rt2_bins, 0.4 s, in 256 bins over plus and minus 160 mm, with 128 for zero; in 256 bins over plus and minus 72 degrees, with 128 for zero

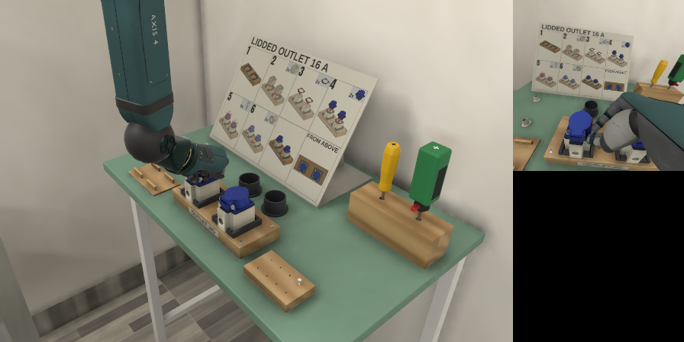R 364 -415 103, 53 0 -85, -8 -100 -4, 0, tips 15 36 125, 16 57 126, 6 44 73. Base. Camera -371 -174 608, 75 -38 -54, -44 -90 1

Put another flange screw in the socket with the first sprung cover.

0 130 128 125 128 128 128 255 128 128 128 128 128 128 128 128 128 128 128 128
